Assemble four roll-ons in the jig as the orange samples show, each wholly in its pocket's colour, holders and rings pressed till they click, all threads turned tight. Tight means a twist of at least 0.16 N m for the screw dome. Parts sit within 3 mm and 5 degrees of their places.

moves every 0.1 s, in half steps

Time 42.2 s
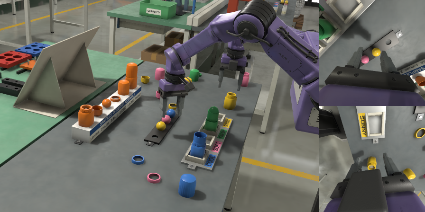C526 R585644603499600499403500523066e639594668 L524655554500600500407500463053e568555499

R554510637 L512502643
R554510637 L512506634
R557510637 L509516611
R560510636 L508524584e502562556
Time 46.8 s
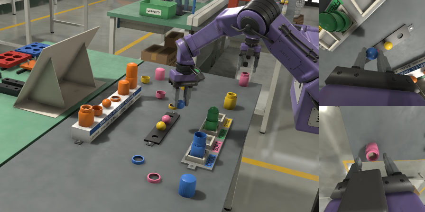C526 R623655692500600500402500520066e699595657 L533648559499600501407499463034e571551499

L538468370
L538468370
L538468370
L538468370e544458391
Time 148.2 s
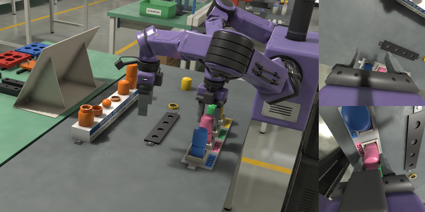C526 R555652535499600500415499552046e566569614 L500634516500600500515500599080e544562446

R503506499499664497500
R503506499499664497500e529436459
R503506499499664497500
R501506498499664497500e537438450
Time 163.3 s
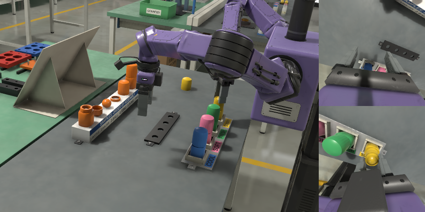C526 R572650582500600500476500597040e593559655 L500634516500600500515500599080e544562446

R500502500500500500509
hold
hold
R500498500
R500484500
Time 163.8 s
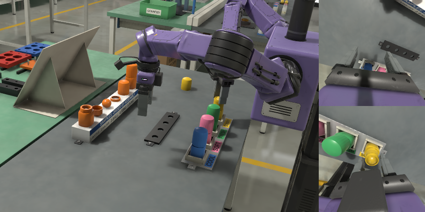C526 R572650582500600500476500597049e593559655 L500634516500600500515500599080e544562446

R500472500
R502472501
hold
hold
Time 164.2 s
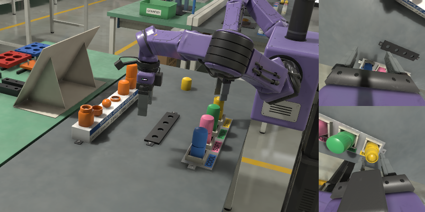C526 R572646582500600500476500597049e595557655 L500634516500600500515500599080e544562446

R500498500
hold
R500500500500500500484
hold
hold
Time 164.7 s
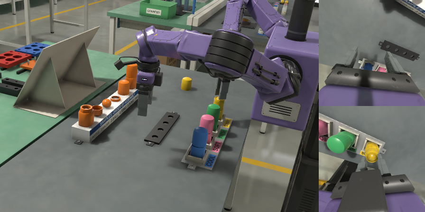C526 R572646582500600500476500597033e595557655 L500634516500600500515500599080e544562446

hold
R500506500
R501518498
R501526498
R500530500
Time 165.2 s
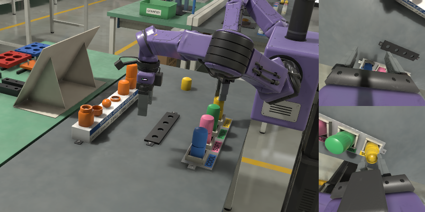C526 R572648582500600500476500597033e594557655 L500634516500600500515500599080e544562446

R500526500
hold
hold
hold
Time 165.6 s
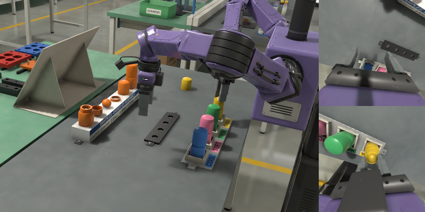C526 R572648582499600500476499597033e594557655 L501634516500600500515500599080e544562446

hold
hold
R500512500e493512503
R498498503
R490482522
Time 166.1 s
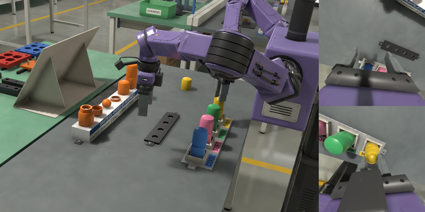C526 R572648582500600500476500597033e594558655 L500634516500600500515500599080e544562446

R482470546500496500500
R474468581500486500500
R468478608500470500534e587546580
R464494626500454500500e593568584
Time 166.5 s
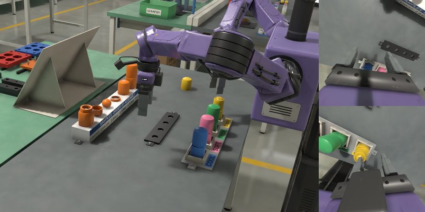C526 R568644595500600500467500595066e604560663 L500634516500600500515500599080e544562446

R461504634500440500500e593576574
R460508636501432498500e587574561
R459508638503430499500
R460508636503428499500
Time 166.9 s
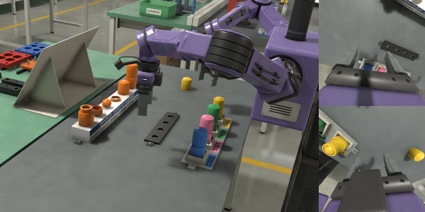C526 R562645616500600499436501577067e618572674 L500634516500600500515500599080e544562446

R459510638502428501500
R459510638502428501500
R459510638502428501500
R459510638502428501500
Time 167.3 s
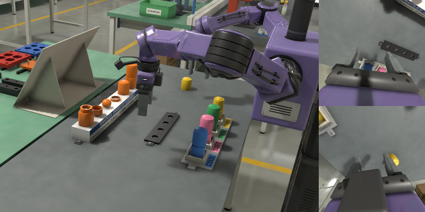C526 R556646635500600499414500551067e628580677 L500634516500600500515500599080e544562446

R458512635502428501500
R460520629502428501500e507528504
R465528618502430501500e498528503
R472540591502436501500
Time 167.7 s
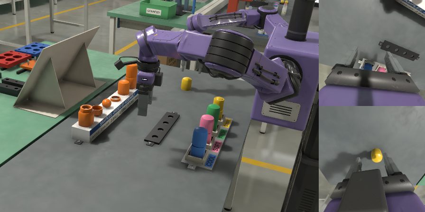C526 R550649655500600499401500515067e630584678 L500634516500600500515500599080e544562446

R479546565502446501500
R489542536502464501500
R494530517502480501500
R497518505
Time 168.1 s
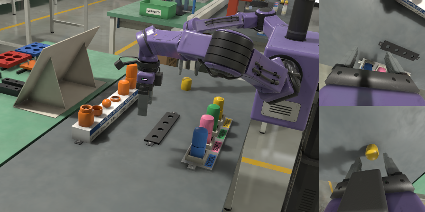C526 R548655663500600499400500491067e629587679 L500634516500600500515500599080e544562446

R499508502
hold
hold
R500526500
R500552500
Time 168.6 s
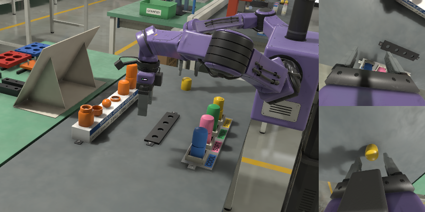C526 R547657663500600500401500490067e629587679 L500634516500600500515500599080e544562446

R500568500
R500564500
R500542500
R501522498502500501472
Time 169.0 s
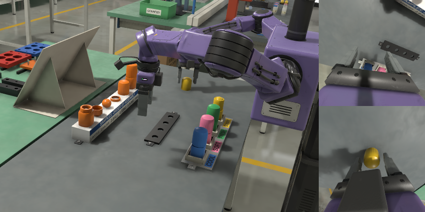C526 R547666663500600500401500490067e627589679 L500634516500600500515500599080e544562446

hold
hold
hold
R501496498
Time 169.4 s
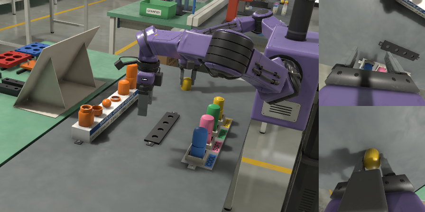C526 R547667663500600501401500490046e627589679 L500634516500600500515500599080e544562446

R505476484500500500492
R511452464500496500500
R520436432500476500500
R531432404498452499500
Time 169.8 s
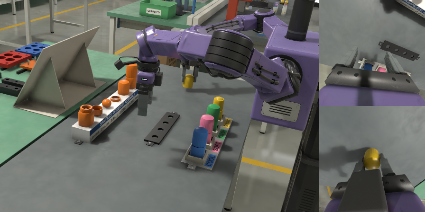C526 R549661657499600501401500484046e628588679 L500634516500600500515500599080e544562446

R538436382498424499500e507490500
R540442371498402499500
R542446368500390500500
R541446367500384500500
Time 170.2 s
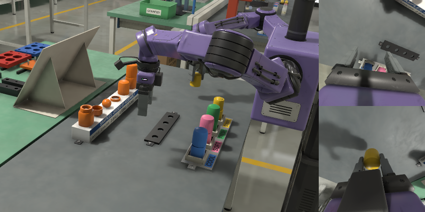C526 R555651637499600500422500438046e628586678 L500634516500600500515500599080e544562446

R542446365500382500500
R542448365499382497500e445474489
R543448366499382497500
R543450366499382497500
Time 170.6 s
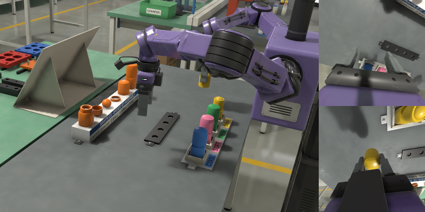C526 R562643616500600501475501403046e621581677 L500634516500600500515500599080e544562446

R542448365498382499500
R542448365498382499500e409462460
R541452370498382499500e404468453
R539460377498384499500e403478447
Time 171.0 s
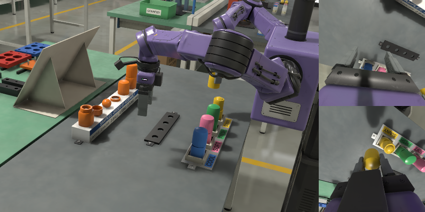C526 R568635595500600501538501407046e607575671 L500634516500600500515500599080e544562446

R533476397498394499500
R527492417498410499500
R517504447498440499500
R510510470
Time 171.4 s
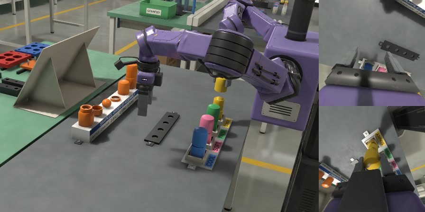C526 R572633583500600501575501434046e595573664 L500634516500600500515500599080e544562446

R503510488498488499500
R502508497
hold
R500502500
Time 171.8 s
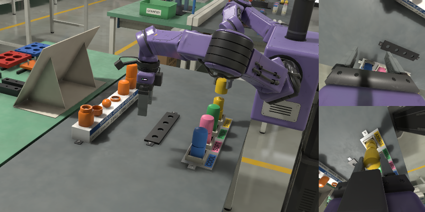C526 R572635582500600501577500437046e593574663 L500634516500600500515500599080e544562446

hold
hold
R500518500
R500536500
R500548500
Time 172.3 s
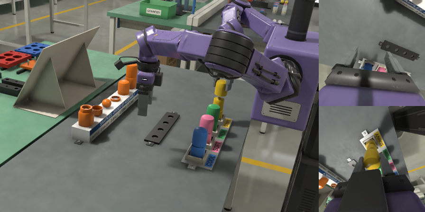C526 R572638582500600501577500436046e593575663 L500634516500600500515500599080e544562446

R499550502499500502500
R500552500e491542503
R500556500
R502558501
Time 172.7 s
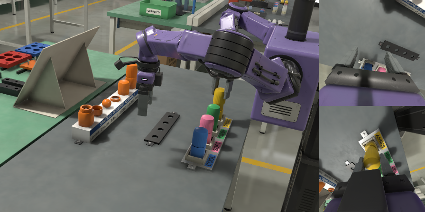C526 R572646582500600500577500436046e591581663 L500634516500600500515500599080e544562446

R500554500500508500500
R500538500500548500500
R500520500500596500500e497480493
R502508501500636500500e502464494
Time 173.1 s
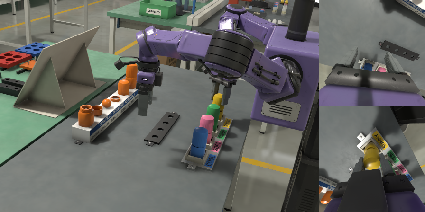C526 R572651582500600501556500417046e590583663 L500634516500600500515500599080e544562446

R502508501500654500500e501460491
R501508503500662500500e502456489
R501508503500662500500e503452488
R501508503500664500500e504450486
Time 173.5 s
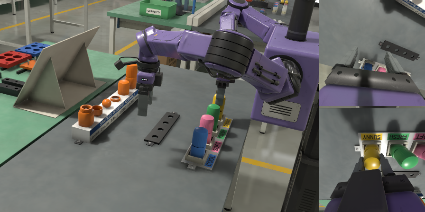C526 R572652582500600500473500404046e590576661 L500634516500600500515500599080e544562446

R503508502500664500500e505448484
R503508502500664500500e504446479
R503508502500664500500e505444474
R503508502501662498500e504444472
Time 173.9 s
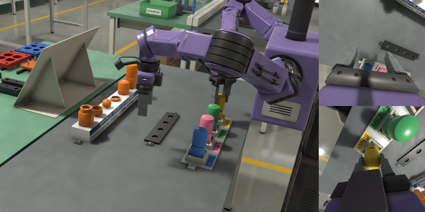C526 R572652582500600499408500460046e591567659 L500634516500600500515500599080e544562446

R503508502501664498500e504442467
R503508502501664498500e504442464
R503508499501664498500e504440460
R503508499501664498500e507438457
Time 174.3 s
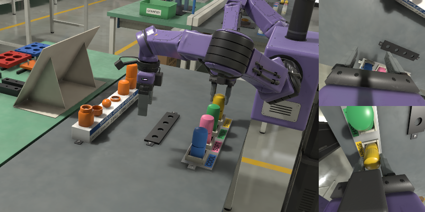C526 R572652582499600499411500546046e593558654 L500634516500600500515500599080e544562446

R503508499501662498500e508438450
R503508499501664498500e511436445
R503508499499664497500e512436441
R503508499499664497500e513436435
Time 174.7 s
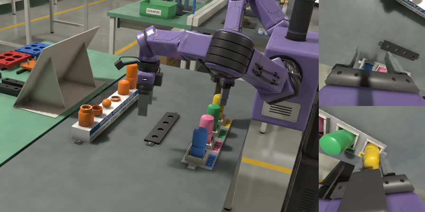C526 R572652582499600500480500598046e595548646 L500634516500600500515500599080e544562446

R503508499499664497500e516436427
R503508499499664497500e519438422
R503508499499656497500e522444421
R501508498498614499500e515460440
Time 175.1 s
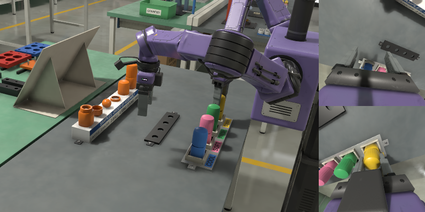C526 R572652582499600500554500584046e599538635 L500634516500600500515500599080e544562446

R500508500498566499500
hold
hold
hold
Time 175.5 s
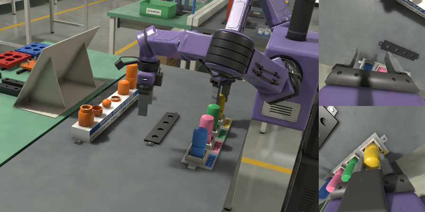C526 R572652582500600500575500566046e600535631 L500634516500600500515500599080e544562446

hold
R502506501498502499512
hold
R500506500
R501500498500500500500
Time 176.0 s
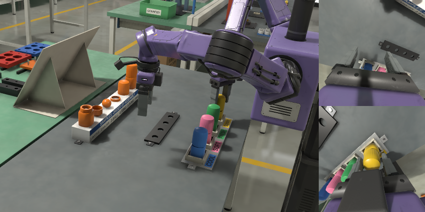C526 R572653582500600500576500565058e599535631 L500634516500600500515500599080e544562446

R501500498500472500500
R501500498500426500500e487526539
R500500500500380500500
R497500501500354500500e474558574
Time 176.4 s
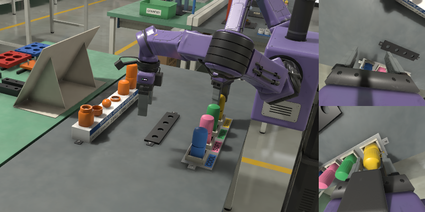C526 R572653582500600500553500585058e598538635 L500634516500600500515500599080e544562446

R498500503499342502500
R497500501499340502500e476570570
R500500500499338502500
R500500500502338501500e480570556
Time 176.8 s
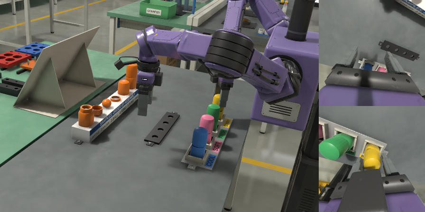C526 R572653582500600500469500595058e594548646 L500634516500600500515500599080e544562446

R499500502502338501500
R499500502502340501500e485566542
R497500501500340500500
R500500500500340500500e489564536
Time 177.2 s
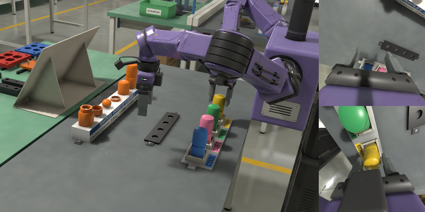C526 R572653582500600500407500537058e592559654 L500634516500600500515500599080e544562446

R500502500500338500500
R500500500500338500500e492562531
R500500500500338500500
R500500500500338500500e493560522
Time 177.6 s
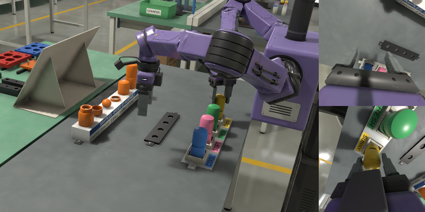C526 R572653582500600500413500451058e591568658 L500634516500600500515500599080e544562446

R500500500499338502500
R500502500499338502500
R500500500499338502500e499554516
R502500501500338500500
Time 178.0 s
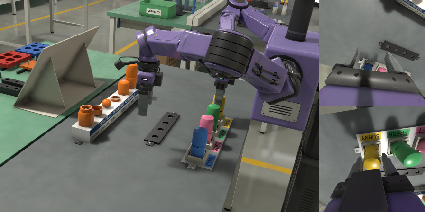C526 R572653582500600500483500401058e590577661 L500634516500600500515500599080e544562446

R500500500500340500500e499556513
R500500500500340500500
R500502500500366500500
R500500500500412500500
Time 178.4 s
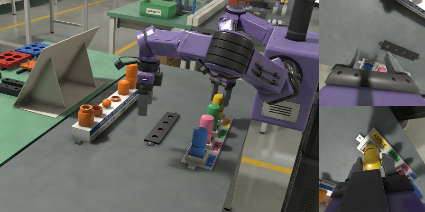C526 R572653582500600500557500418058e590585663 L500634516500600500515500599080e544562446

R500500500500456500481
R500500500
hold
hold
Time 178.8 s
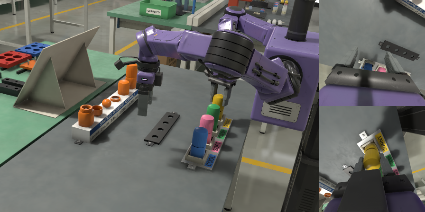C526 R572653582500600500578500437046e590586663 L500634516500600500515500599080e544562446

R500500500500528500492e501502503
R500500500500574500500
R500502500500620500500
R500502500500646500500e501454491
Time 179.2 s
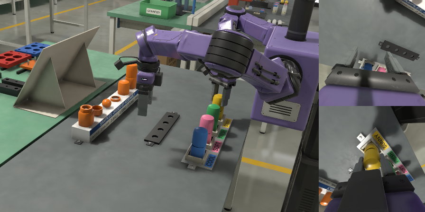C526 R572653582500600500555500417046e590584663 L500634516500600500515500599080e544562446

R500502500500658500500
R500502500500660500500e502454489
R500502500500662500500
R500502500500662500500e503452485
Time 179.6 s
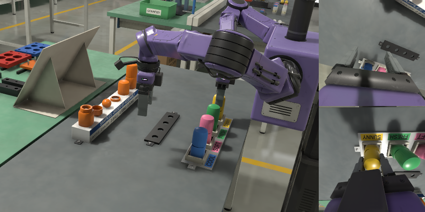C526 R572653582500600500473500404046e590576661 L500634516500600500515500599080e544562446

R500502500500662500500
R500502500500662500500e503450481
R500502500500662500500
R500504500500662500500e505448474
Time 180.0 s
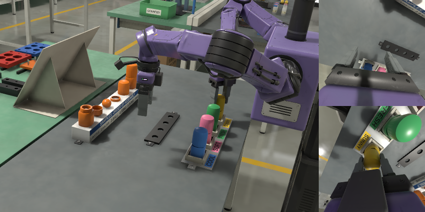C526 R572653582500600500408500461046e591567658 L500634516500600500515500599080e544562446

R500504500500662500500
R500504500500662500500e508446469
R500504500500662500500
R500504500500662500500e509442460
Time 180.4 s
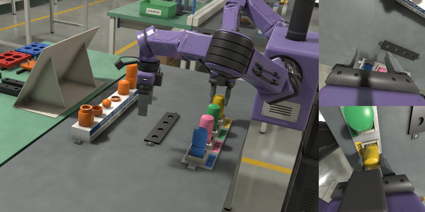C526 R572653582500600500411500546046e592558653 L500634516500600500515500599080e544562446

R500504500500662500500
R500504500500662500500e513440451
R500504500500662500500
R500504500500662500500e516438439
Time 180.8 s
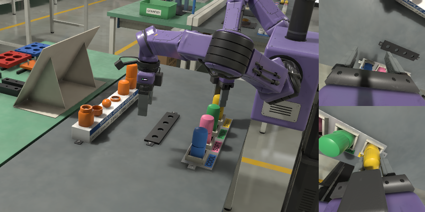C526 R572653582500600500480500598046e594548646 L500634516500600500515500599080e544562446

R500504500500662500500
R500504500500662500500e522440426
R500504500500636500500
R500504500500590500500
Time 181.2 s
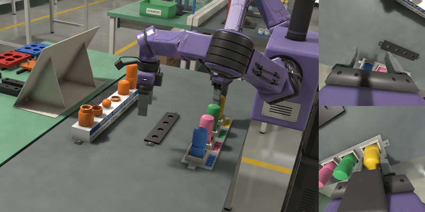C526 R572653582500600500561500579046e597538635 L500634516500600500515500599080e544562446

hold
hold
hold
hold
